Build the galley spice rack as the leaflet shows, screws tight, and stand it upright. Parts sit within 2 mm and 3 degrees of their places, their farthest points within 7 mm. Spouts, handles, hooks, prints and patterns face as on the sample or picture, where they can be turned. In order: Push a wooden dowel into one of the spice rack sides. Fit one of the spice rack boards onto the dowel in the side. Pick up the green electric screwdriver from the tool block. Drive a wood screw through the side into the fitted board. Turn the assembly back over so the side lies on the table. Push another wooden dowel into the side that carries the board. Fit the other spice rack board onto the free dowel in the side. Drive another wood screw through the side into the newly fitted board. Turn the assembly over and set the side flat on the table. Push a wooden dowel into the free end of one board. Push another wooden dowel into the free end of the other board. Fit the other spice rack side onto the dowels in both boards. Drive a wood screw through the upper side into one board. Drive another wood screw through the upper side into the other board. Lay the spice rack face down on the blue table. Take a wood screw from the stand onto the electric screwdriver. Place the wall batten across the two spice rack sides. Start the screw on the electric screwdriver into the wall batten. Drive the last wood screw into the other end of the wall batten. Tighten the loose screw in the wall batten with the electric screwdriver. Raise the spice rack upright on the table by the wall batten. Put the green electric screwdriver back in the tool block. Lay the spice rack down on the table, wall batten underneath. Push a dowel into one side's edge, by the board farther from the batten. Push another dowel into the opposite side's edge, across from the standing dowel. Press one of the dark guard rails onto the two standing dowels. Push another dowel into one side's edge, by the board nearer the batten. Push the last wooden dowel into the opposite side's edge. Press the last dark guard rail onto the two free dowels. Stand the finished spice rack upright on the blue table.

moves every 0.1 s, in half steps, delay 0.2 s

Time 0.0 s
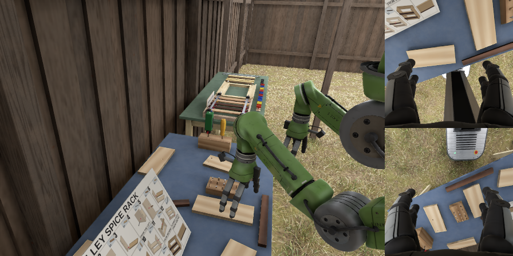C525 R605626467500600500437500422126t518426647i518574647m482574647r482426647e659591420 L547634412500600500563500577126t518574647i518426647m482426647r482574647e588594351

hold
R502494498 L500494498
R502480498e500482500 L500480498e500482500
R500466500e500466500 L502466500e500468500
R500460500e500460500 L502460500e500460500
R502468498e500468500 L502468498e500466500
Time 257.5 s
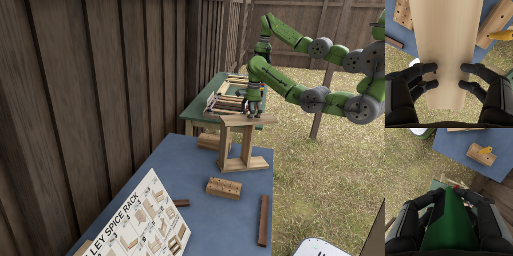C525 R601578628495600502402495483018t520484645i518518645m482518646r482482645e662540581 L579621549500600500479500598038t519527630i518473630m482473631r482527630e628577492

L504528498t500495499i500507498m500507498r500493498
L504536496t500502502i500498502m500497502r500503502
L504542494i500497502r500504502
L502546494i500495504m500495504r500506503
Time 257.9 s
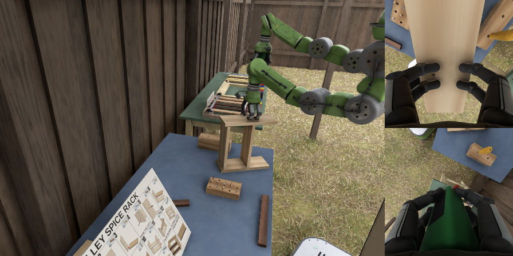C525 R602578628495600502402495483018t520484645i518518645m482518646r482482645e662540581 L579624550499600501480499598031t519524629i518477629m482477629r482522629e628579492

L502548494t499504503i500494504m500494504r500507503
Lt499504504i500493505m500493505r500508504
Lt499505505i500493506m500493506r500508505
Li500492507m500492507r500509506
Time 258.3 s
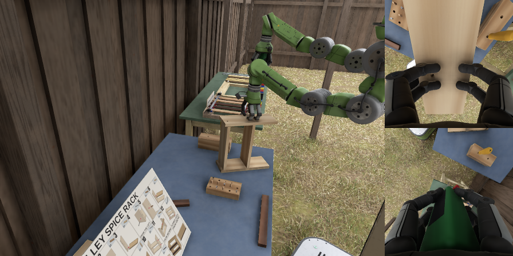C525 R603578628494600503402495483018t520484645i518518645m482518646r482482645e662540581 L579624550498600502479498598029t519523628i518478627m482478627r482521628e628580493

Lt500506506i500492507m500492507r500510506
L503548492i500491508m500491508r500511506
Lt500507506i500490508r500511506
Lt500508506m500490508r500512506
L499528490t500511506i500487508m500487508r500514506
L491492489i500486508m500486508r500515506
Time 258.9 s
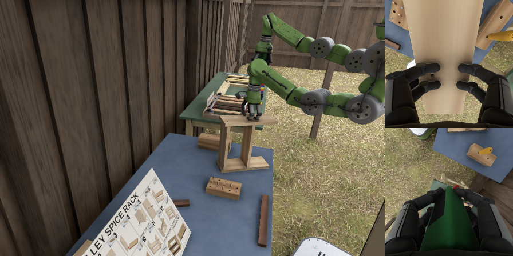C525 R603578628494600503402495483018t520484645i518518645m482518646r482482645e662540581 L579624550498600502479498598029t518523629i518477628m482477628r482523629e628580493

L471474486t500511505i500485507m500485507
L444474482498500498500t501506501i500489503m500490503r500505501
L428476475t500493496i500511496m500512496r500485496
L422484472500500498500t500478489i500534484m500534484r500466485
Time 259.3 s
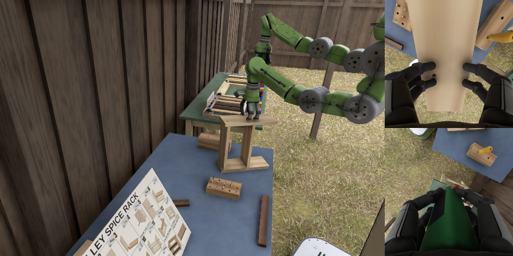C525 R602579629495600502402495483018t520484645i518518645m482518646r482482645e662540581 L577622550500600500479500598047t518532634i518469635m482468635r482534634e626577493

L424490474t500495497i500504495m500504495r500496497
L430496479500500500500t500502500i500497499m500496499r500504500
L445504484t500501502i500494503m500494503r500506504
L461510491t500502501i500497501m500497501r500504501
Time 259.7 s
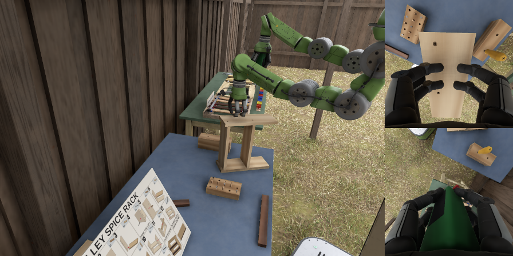C525 R601578628494600503402495483018t520484645i518518645m482518646r482482645e663540581 L559619545502600499479501598018t518519628i518485627m482485627r482515626e616571495

L479510494500500500500t500501500i500498500m500498500r500502500
L494504496t500504500
hold
L506498496500500502500r500501500
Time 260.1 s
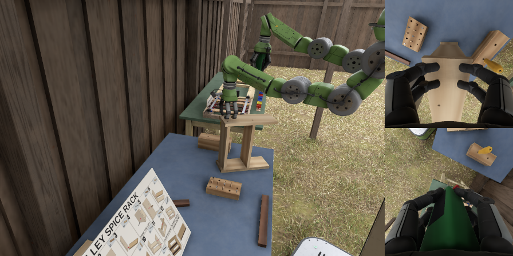C525 R601578629495600502402495483018t520484645i518518645m482518646r482482645e662540581 L550620543503600499480502598034t518525631i518475631m482475631r482525630e609569496

hold
hold
L502506500t500497499i500502499m500502499r500498499
L502520504500500502500t500495499i500506498m500506498r500494498
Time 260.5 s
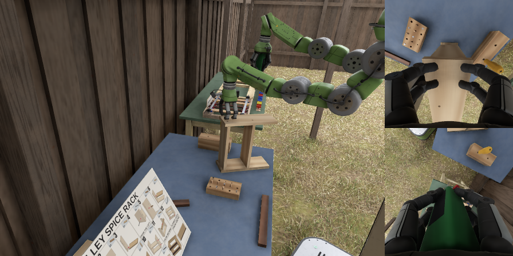C525 R601578628495600503402495483018t520484645i518518645m482518646r482482645e663540581 L550620542502600499480502598038t518527630i518473631m482473631r482527630e609569496

L502528504502500504500t500498500i500502500m500502500r500498500
L504530502t500497499i500506498m500506498r500495498
L504532498t500503502i500498502m500498501r500503502
L506542496i500497502
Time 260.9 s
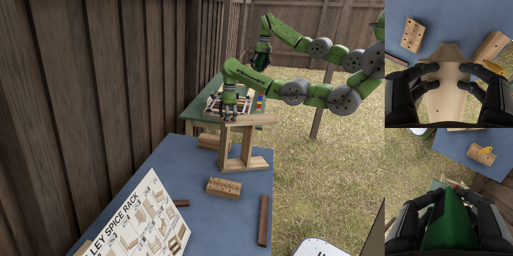C525 R601578628495600502402495483018t520484645i518518645m482518646r482482645e662540581 L549624544501600499480501598031t518523629i518477629m482476629r482523629e610571496

L506546496m500496504r500505504
L504550496t500505504i500495504m500495504
Li500494505m500495505r500506505
L506550496t500506505i500494506m500494506
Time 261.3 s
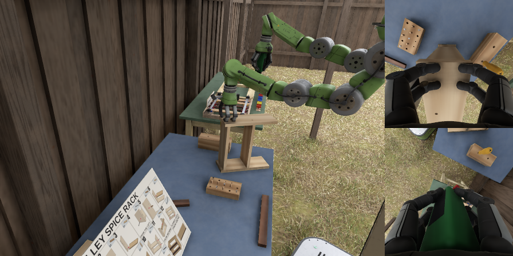C525 R603578628494600503402495483018t520484645i518518645m482518646r482482645e662540581 L549624544498600501479499598029t518523628i518478628m482477627r482523628e609572496

Lt500507505i500493506m500494507r500508506
Lt500508506i500492507m500493508r500508507
L506552494r500509507
L506552494t500509506i500491507m500492508r500510507
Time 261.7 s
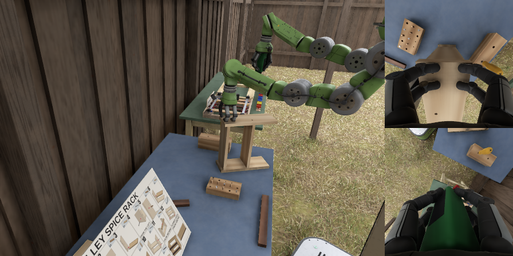C525 R603578628494600503402495483018t520484645i518518645m482518646r482482645e662540581 L549624544498600501479499598029t518522628i518477628m482477627r482522628e609572497

Lm500491508r500511507
L506528494t500509506i500490507r500512507
Ri501458471m501459475r501541474 L506482494t500509506i500489507m500490508r500513507
Ri501458471m501459475r501541474 L500454478498496498500i500489506m500489507r500512506
Ri501458472m501459476r501541475 L492446452500486502500t500502501i500495502m500494502r500506502
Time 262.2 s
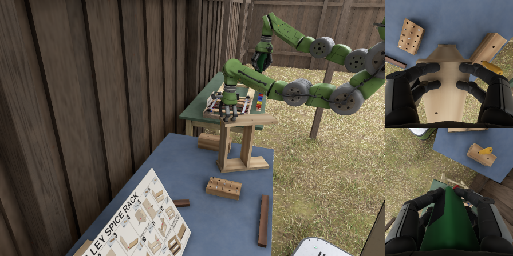C525 R603578628494600503402495483018t520484645i518518645m482518646r482482645e662540581 L549624544499600501480499598031t518524630i518477629m482477629r482522629e609572497

Ri501458472m501459476r501541475 L490454417502478504500t500495497i500504497m500504497r500495497
Ri501458472m501459476r501541475 L487466389502476506500t500494496i500507495m500507495r500492495
Ri501458471m501459475r501541474 L482474375503476508500t500495496i500507495m500506495
Ri501458471m501459475r501541474 L478482373502474506500
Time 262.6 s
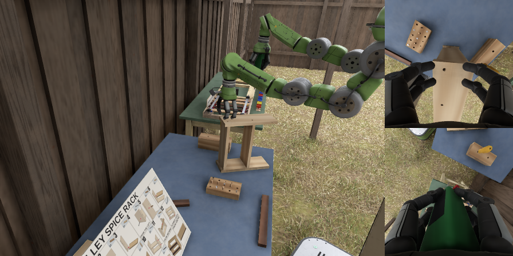C525 R600579629495600502402495483018t520484645i518518645m482518646r482482645e662540581 L547616536499600500471499596047t518531634i518468635m482468636r482533635e611570491

Ri501458471m501459475r501541474 L475488380502476506500t500499499i500502499r500498499
Ri501458472m501459476r501541475 L476490392500478506500m500501500
Ri501458472m501459476r501541475 L481490407500482504500
Ri501458472m501459476r501541475 L488488421500484504500
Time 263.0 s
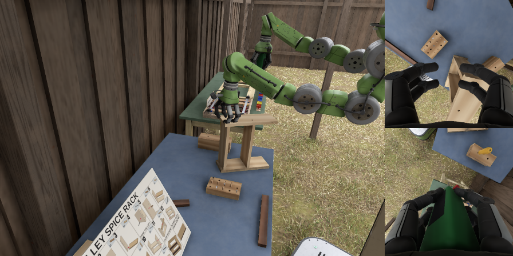C525 R602578628495600503402495483018t520484645i518518645m482518645r482482645e662540581 L542611509493600503455495589036t518526630i518474630m482474631r482526631e614572478

Ri501458471m501459475r501541474 L495488436500488504500
Ri501458471m501459475r501541474 L498490452500492502500
Ri501458471m501459475r501541474 L500494470500494500500
Ri501458472m501459476r501541475 L501496488
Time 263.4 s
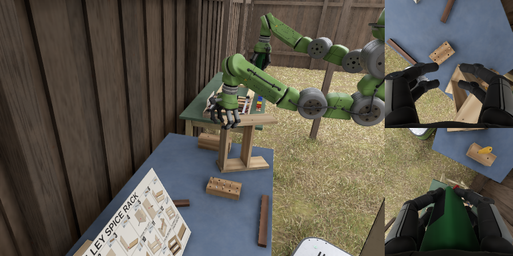C525 R601578628495600502402495483018t520484645i518518645m482518646r482482645e662540581 L538609493490599503445492583035t518526630i518475630m482475631r482526631e615573471

Ri501458472m501459476r501541475 L502498498
Ri501458471m501459475r501541474
Ri501458471m501459475r501541474
Ri501458471m501459475r501541474
